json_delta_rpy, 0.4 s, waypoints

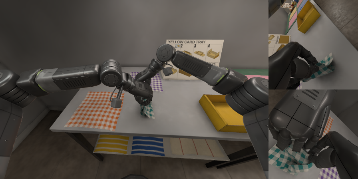R 534 -23 934, 1 -8 -100, -6 99 -8, 0, tips 15 42 124, 22 51 126, 7 52 126, -13 47 122, -28 49 109. L 452 -24 933, 20 -7 -98, -6 100 -8, 0, tips 16 -40 125, 21 -54 126, 8 -51 127, -13 -47 122, -28 -49 109. Base. Head 3 32. Camera 166 5 1273, 75 4 -66, 5 -100 -1

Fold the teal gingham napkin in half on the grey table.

{"right": {"position": {"x": 0.3, "y": -5.7, "z": 6.8}, "rotation": {"roll": 11.3, "pitch": 0.5, "yaw": 0.0}, "thumb": {"thumb_x": 5.1, "thumb_y": 35.0, "thumb_z": -19.8}, "index": {"index_x": -3.3, "index_y": -24.1, "index_z": -12.0}, "middle": {"middle_x": -1.3, "middle_y": -11.9, "middle_z": -6.3}, "ring": {"ring_x": 0.0, "ring_y": -0.1, "ring_z": 0.0}, "little": {"little_x": 0.1, "little_y": 0.5, "little_z": 0.0}}, "left": {"position": {"x": 0.6, "y": -5.9, "z": 7.2}, "rotation": {"roll": 11.6, "pitch": 0.4, "yaw": 0.0}, "thumb": {"thumb_x": 4.6, "thumb_y": -39.2, "thumb_z": -21.6}, "index": {"index_x": -1.5, "index_y": 22.8, "index_z": -11.0}, "middle": {"middle_x": -3.8, "middle_y": 14.0, "middle_z": -7.8}, "ring": {"ring_x": 0.1, "ring_y": -0.2, "ring_z": -0.4}, "little": {"little_x": 0.5, "little_y": -0.3, "little_z": -0.1}}, "base": {"forward": -0.1, "left": 0.0, "turn_left": 0.0}, "head": {"pan": 0.5, "tilt": 0.1}}
